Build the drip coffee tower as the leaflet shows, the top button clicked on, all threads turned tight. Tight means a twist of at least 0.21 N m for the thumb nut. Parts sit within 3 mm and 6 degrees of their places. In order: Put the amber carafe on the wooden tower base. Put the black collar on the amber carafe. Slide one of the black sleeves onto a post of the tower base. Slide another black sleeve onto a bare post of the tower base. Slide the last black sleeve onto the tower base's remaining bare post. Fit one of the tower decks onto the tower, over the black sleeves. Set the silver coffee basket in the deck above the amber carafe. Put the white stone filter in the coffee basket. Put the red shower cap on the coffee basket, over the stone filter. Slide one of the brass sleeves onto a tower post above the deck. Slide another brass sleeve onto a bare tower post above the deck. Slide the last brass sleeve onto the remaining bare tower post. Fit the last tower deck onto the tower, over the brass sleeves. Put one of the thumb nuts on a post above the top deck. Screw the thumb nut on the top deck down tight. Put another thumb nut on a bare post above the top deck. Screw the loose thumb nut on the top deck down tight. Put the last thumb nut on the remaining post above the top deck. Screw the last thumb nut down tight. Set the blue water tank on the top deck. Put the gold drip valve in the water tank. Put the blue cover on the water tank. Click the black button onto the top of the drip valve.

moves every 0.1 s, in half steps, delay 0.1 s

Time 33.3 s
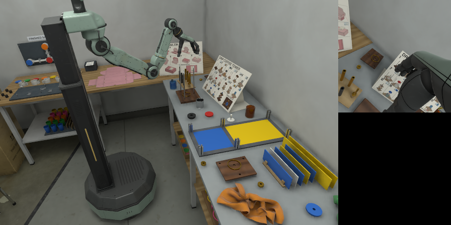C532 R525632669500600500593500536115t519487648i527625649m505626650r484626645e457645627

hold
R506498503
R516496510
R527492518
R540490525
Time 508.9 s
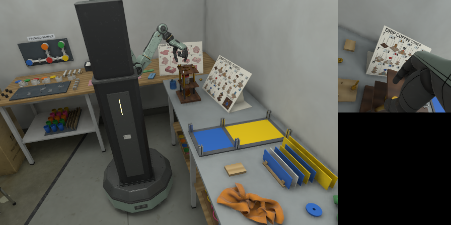C532 R515644673500600499599500484026t519525649i520587650m508553586r487548578e431640632

R557530579501482499500m500500503
R561536578501482499500m500500502
R564538575501484499500
R565538576501486499500
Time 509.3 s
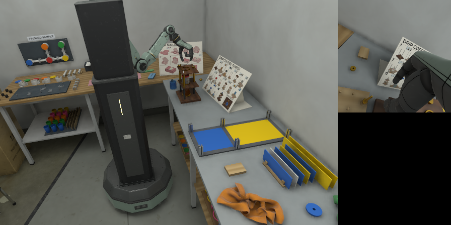C532 R528652690500600499600500496026t519525649i520587650m508552589r487548580e439635639

R565538573501486499500
R567540572504486499500
R567542569503488497500
R561544564503490497500
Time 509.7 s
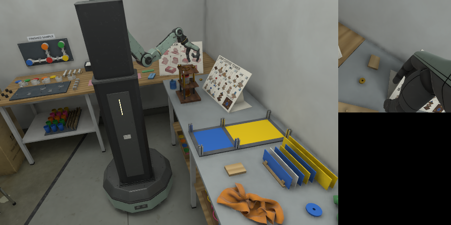C532 R542660706499600499600501506026t519525649i520587650m508552589r487548580e449627648

R557544559503490497500
R550544552503492497500
R545544545503494497500
R535542535501494499500
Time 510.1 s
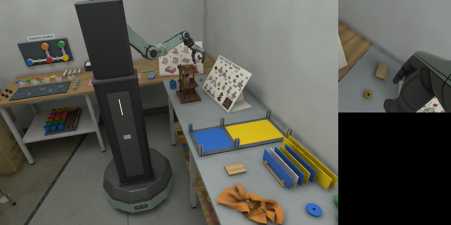C532 R554670718500600499599501513026t519525649i520587650m508552589r487548580e458618655

R523536523
R511528511503498497500
R504522504
R501516499
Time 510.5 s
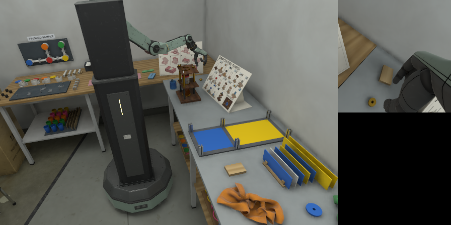C532 R557677721500600500599500515026t519525649i520587650m508552589r487548580e462613658

hold
hold
hold
hold
R499502501
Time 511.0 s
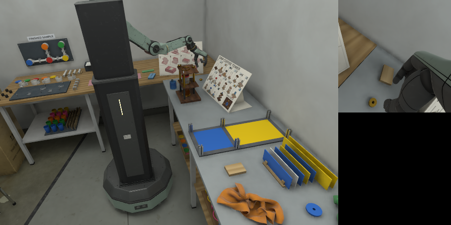C532 R557677721500600500599500515026t519525649i520587650m508552589r487548580e461614657

R499512501e501512501
R500528500e500528500
R499542499e500538500
R500548500e501538501
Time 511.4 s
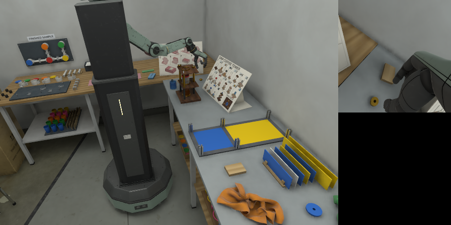C532 R557683721500600500599500515026t519525649i520587650m508552589r487548580e461618658

R500546500e501538501
R500540500e501538501
R500536500e500538500
R500536500e500538500
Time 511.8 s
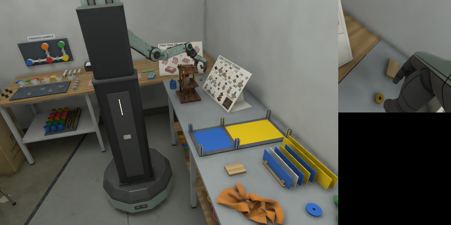C532 R557693721500600500599500515026t519525649i520587650m508552589r487548580e462627658

R500536500e500538500
R500536500e500538500
R500536500e500538500
R500534500e500538500
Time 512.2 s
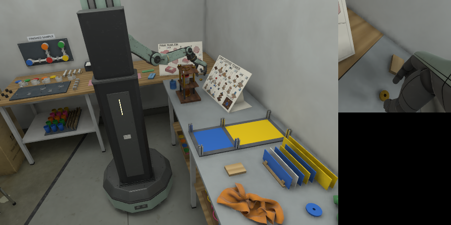C532 R557701721500600500599500515026t519525649i520587650m508552589r487548580e462635658

R500528500e500540500
R500514500e500530500
hold
R499500499
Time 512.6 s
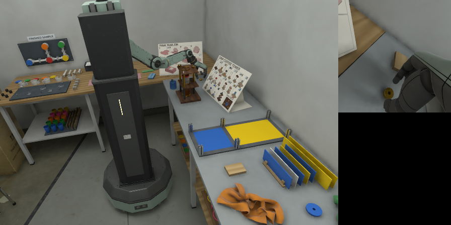C532 R557705721500600500599499515026t519525649i520587650m508552589r487548580e461641658

hold
hold
R500510500
R500520500t500502500i499498500
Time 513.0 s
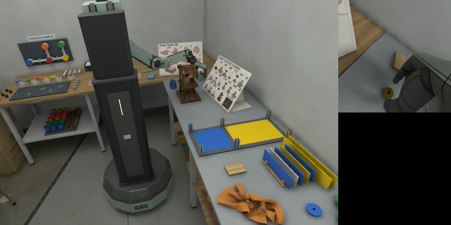C532 R557706721500600500599500515026t519525649i520587650m508552589r487548580e461641658

R500520500t500505500i500495500
R500514500i500495500
R500508500t500505500i500494500
Rt500504500i500495500
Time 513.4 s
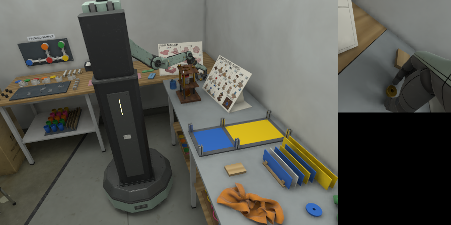C532 R557709721500600500599500515018t519530649i520582650m508552589r487548580e462641658

Rt500504500i501494500
Rt500504500i501494500
Rt500504500i501494500
Rt500504500i500499500
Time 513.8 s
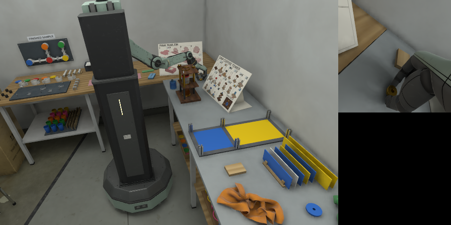C532 R557709721500600500599499515012t519533649i521576651m508552589r487548580e462640658

Rt500504499i500496499m500500499
Rt501509497i501491497m500500497r500500497
Rt501512497i502486496m500499496r500500496
Ri502487496m500500496
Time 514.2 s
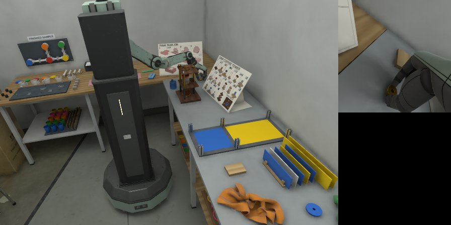C532 R557709721500600500599500515010t519535648i521575650m508552587r487548577e462641658

Rt501512497m500500496r500500496
R500494500t502513497m500500496
R500486500m500500496r500500497e501484501
R500474500m500500496r500501497e501468501
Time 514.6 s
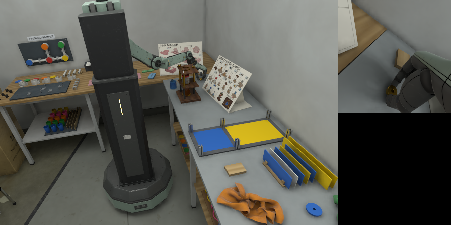C532 R557708721500600500599500515010t519535649i521575650m508552582r487548573e462639658

R500464500e501460501
R499456499m500500496r500501497e501458501
R499448499e500456500
R500444500m500501497r500501497e500456500
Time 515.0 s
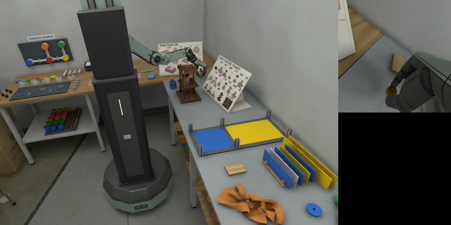C532 R557698721500600500599500515010t519535649i521575650m509552577r487550570e462630658

R500450500e501456501
R499456499e501456501
R497456500m500501499r500502499e501456501
R499454501e501454501
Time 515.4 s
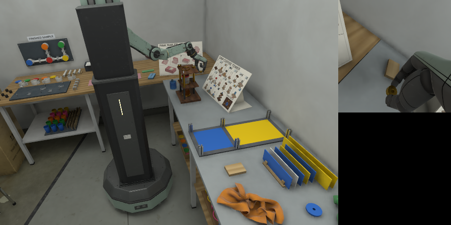C532 R557688721500600500599500515010t519535649i521575650m509553576r487551568e462621658

R500456500e501454501
R500456500e501454501
R499456499e501454501
R500452500e501454501
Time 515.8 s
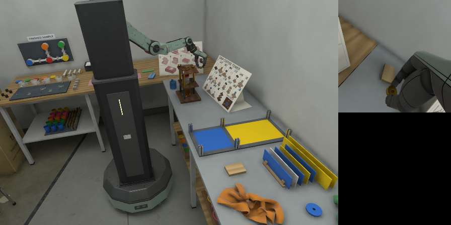C532 R557678721500600500599500515010t519535649i521575650m509554575r487552567e462611658

R500454500e501454501
R500454500e501454501
R499456499e501456501
R499456499e501456501
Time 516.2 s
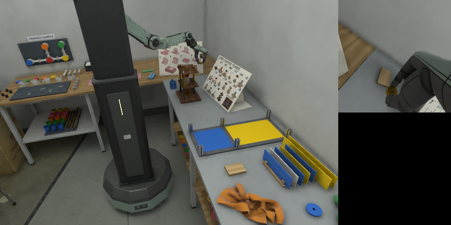C532 R557668721500600500599500515010t519535649i521575650m509554575r487552567e462601658

R500454500e501454501
R500454500e501454501
R500456500e501454501
R499464499e501454501
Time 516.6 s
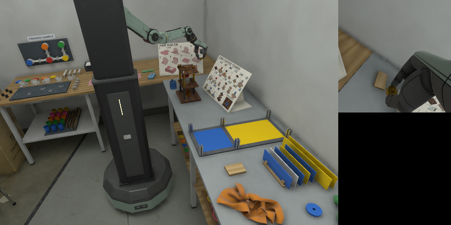C532 R557658721500600500599500515010t519535649i521575650m509554575r487552567e462591658

R500474500e503460503
R500484500e503476503
R500492500e501494501
hold
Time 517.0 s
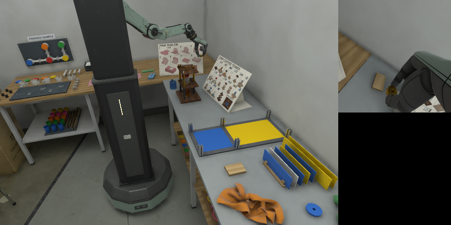C532 R557654721500600500599500515010t519535649i521575650m509554575r487552567e462585658

hold
hold
R491492486
R486486472t503513497
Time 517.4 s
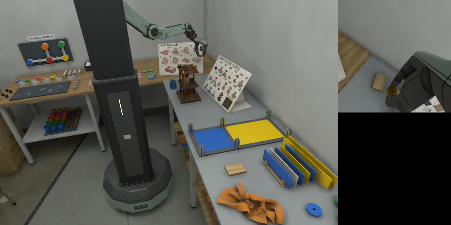C532 R557653720501600500599499515010t519535649i521575650m509554575r487552567e461587657

R480482455
R474478443
R466476432
R463472424499498501500
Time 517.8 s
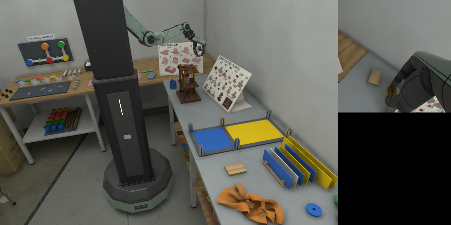C532 R551649708501600501599499515011t520535649i521575650m509554575r487552567e453598647

R462472417
R460474412
R459476408
R457476407499498501500
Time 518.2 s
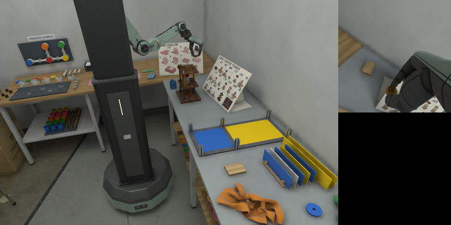C532 R542643689501600500599499516010t520535649i521575650m509554575r487552567e442607635

R459480408
R459482408
R457484407
R457486407499498501500
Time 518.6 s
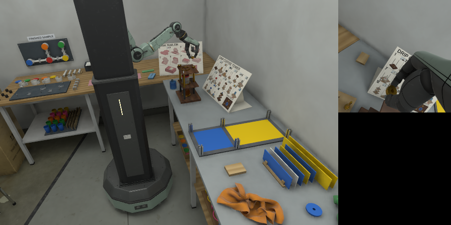C532 R533639669501600500599499517010t520535649i521575650m509554575r487552567e432614624

R457488407
R457490404
R459494405
R459498408500498503500
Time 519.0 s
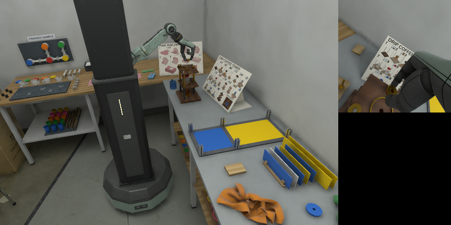C532 R524637649501600501598499518010t520535649i521575650m509554575r487552567e420617615

R462498417
R469500429
R477506449
R487512470
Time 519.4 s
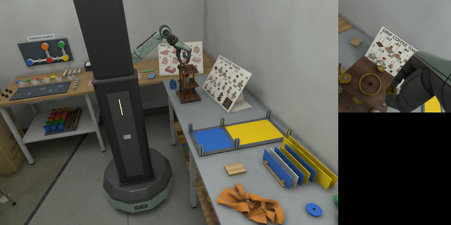C532 R516637633500600501598499519010t520535649i521575650m509554575r487552567e412618611

R496516487497500500500
R499516496
R500514500499500501500
hold
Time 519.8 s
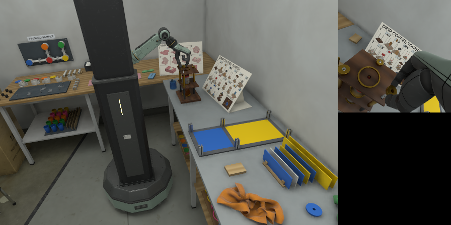C532 R516640632500600500598500519010t520535649i521575650m509554575r487552567e409618610

hold
hold
hold
R499510499
R499520499
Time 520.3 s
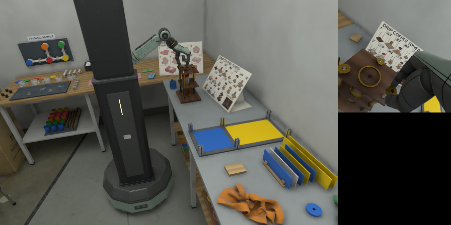C532 R516641632500600500598500519010t520535649i521575650m509554575r487552567e409618610

R499520499
R500514500
R500510500501500499500
R500510500
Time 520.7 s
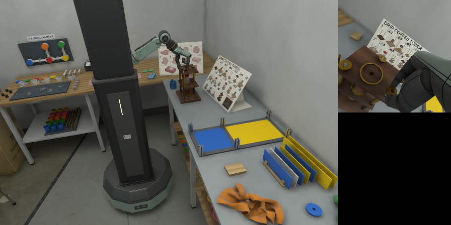C532 R516645631500600500598500519010t520535649i521575650m509554575r487552567e407618610

R499510499
R499508499t501513496i502489497
R500504500
hold
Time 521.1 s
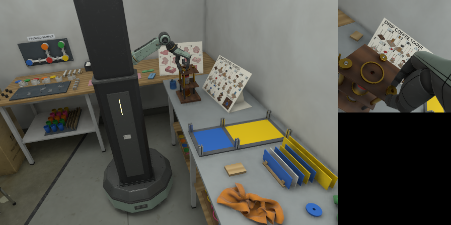C532 R516647631500600500598500519010t520535648i521575650m509554575r487552567e407618610

hold
R500508500
R500514500
R497510500
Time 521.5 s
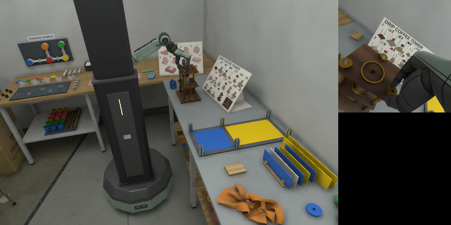C532 R516648631500600500598500519010t519535648i521575650m509554575r487552567e406619610

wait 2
Rt501507498i501493498m500500501r500500501
Rt500499500i500501500m500500502r500499502
R500500500t500495500i501505500m500500503r500499503
Rt495496500i504503500m500500503
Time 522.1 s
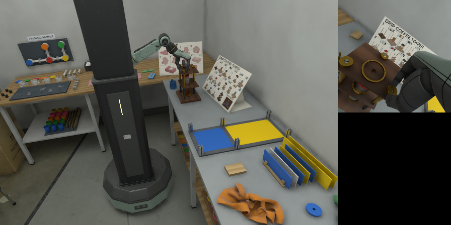C532 R516649631500600500598500519012t519534648i521577650m509554577r487552568e406619610

Rt489500500i511500500m500500503r500500502
Rt484506500i514494500r500500502
Rt486509500i513492500m500499502
Rt493509500i506491500r500499502
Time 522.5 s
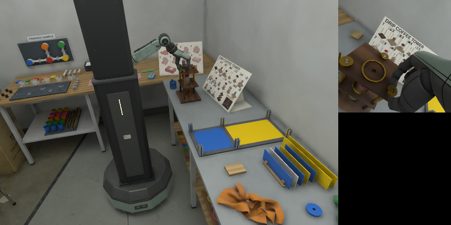C532 R516649631500600500598500519011t506535648i534576650m509554580r487551571e406619610

Rt502509500i499491499m500500502
Rt508510499i495490498
Rt509506500i495493498r500500501
Rm500500501
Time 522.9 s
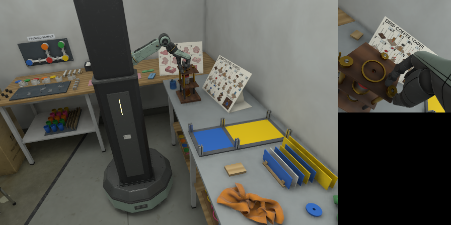C532 R516649631500600500598500519000t504543648i536568650m508554582r487550573e406619610

Rt508504500i495495498
Rt510504499i494496498
Rt512504498i493496497
Rt513504498i493495497
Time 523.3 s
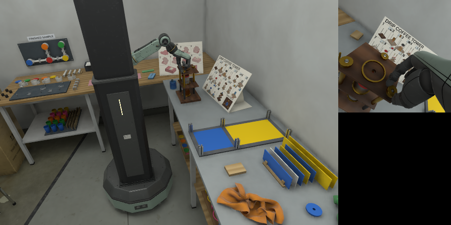C532 R516649631500600500598500519003t506540649i533571651m508553583r487550573e406619610

Rt513506498i493494497
Rt512507498i493493498r500500501
Rt511509498m500500501
Rt506500500i496500500
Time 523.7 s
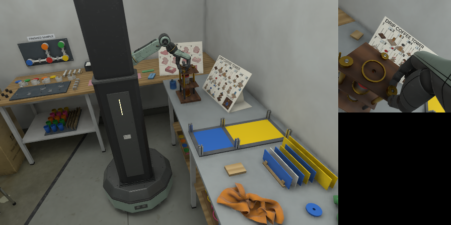C532 R516649631500600500598500519010t516535649i523575651m508553583r487550574e406619610

Rt503498499i498502499
Rt502496499i499504499
Rt498497499i501503499
Rt492499500i508501500
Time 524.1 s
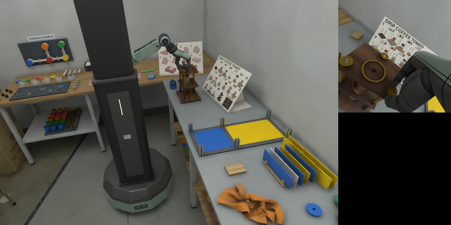C532 R516649631500600500598500519015t521532648i521579650m509554584r487550574e406619610

Rt484504500i514496500
Rt483509500i516492500
Rt489510500i510491500
Rt498509500i502491499
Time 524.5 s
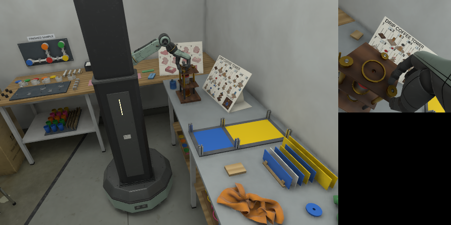C532 R516649631500600500598500519008t503537648i537574650m509554584r487550574e406619610

Rt505509500i496491499
Rt508509499i494491498
Rt508505500i495494499
Rt509505500
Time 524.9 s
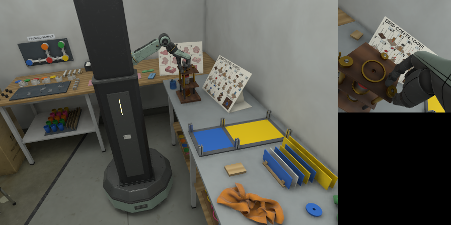C532 R516649631500600500598500519000t504543648i536569650m509554584r487550574e406618610

Rt509504499i495495497
Rt511504499i494496497
Rt512504498i492496497
Rt513505498i492495497
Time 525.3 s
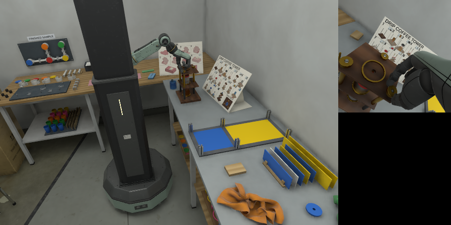C532 R516649631500600500598500519004t507539648i531572650m509554584r487550574e406619610

Rt513507498i493494498
Rt512508498i495492498
hold
Rt505499500i498501500
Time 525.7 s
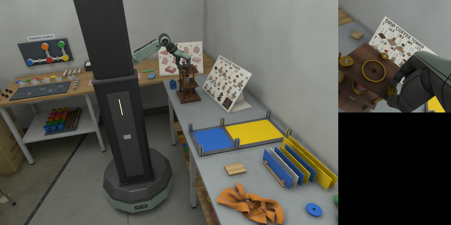C532 R516649631500600500598500519010t518535649i522576651m509554584r487550574e406619610

Rt502496499i499504499
hold
Rt494498500i505502500
Rt487502500i512498500
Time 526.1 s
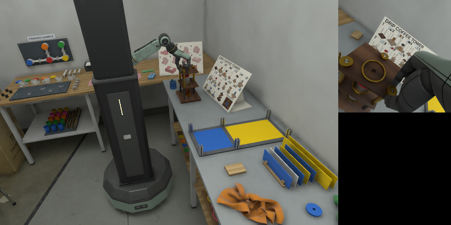C532 R516649631500600500598500519015t521532648i521579650m509554584r487550574e406619610

Rt482507500i516493500
Rt485509500i513491500
Rt494509500i505492500
Rt503510500i498491499
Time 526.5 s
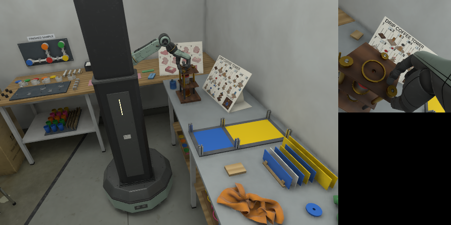C532 R516649631500600500598500519006t501538648i538572650m509554584r487550574e406619610

Rt508510499i494490498
Rt509506500i495493498
Ri495494498
Rt509504499i495495497
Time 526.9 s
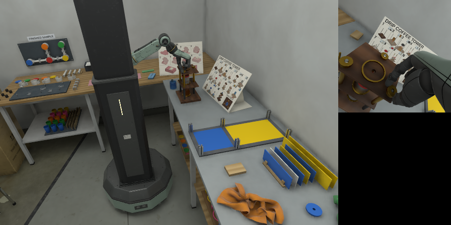C532 R516649631500600500598500519000t504542649i536569651m509554584r487550574e406619610

Rt510504499i494496498
Rt512504498i493496497
Rt513505498i493495497
Rt513506498i493494497
